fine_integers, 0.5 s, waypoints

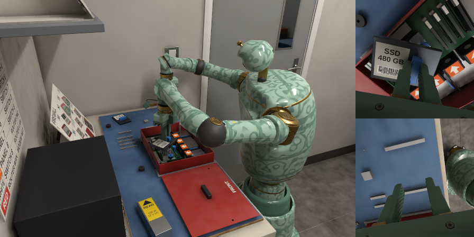R 532 -232 128, 0 0 -100, -94 -35 0, 35. L 530 132 120, 1 1 -100, -56 -83 -1, 13. Base. Camera 503 1087 703, -2 -89 -46, -100 2 1
53221,-23213,12799,25768,-17906,42,3468,53029,13180,12038,-29929,9166,-65,1300,0,0,0

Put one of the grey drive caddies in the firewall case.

53210,-23221,12783,25773,-17913,74,3468,41435,11580,11385,-31204,-3345,26,0,5,-4,-4
